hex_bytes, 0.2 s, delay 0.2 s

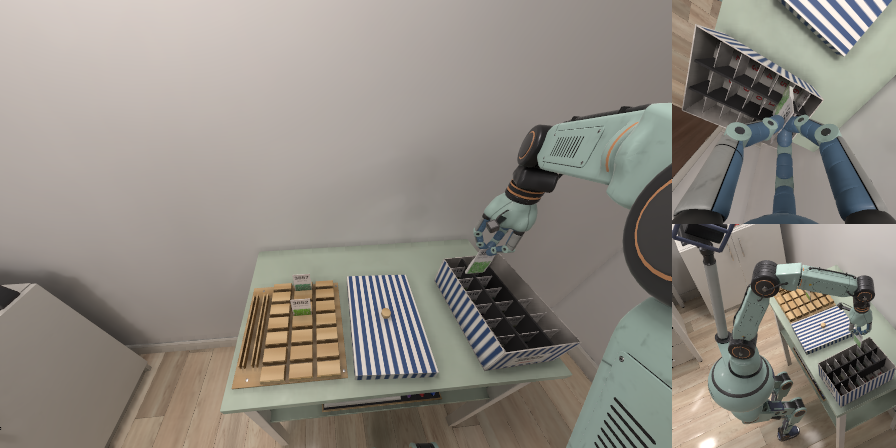R 380 402 391, -1 100 -1, -12 0 99, 0, tips 0 -8 147, 5 4 146, -6 5 146. Base. Camera 622, 0 64 77, 100 0 0

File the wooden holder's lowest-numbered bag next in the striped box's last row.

5CF79C868800800800FFF800800800800800800800800800800800800
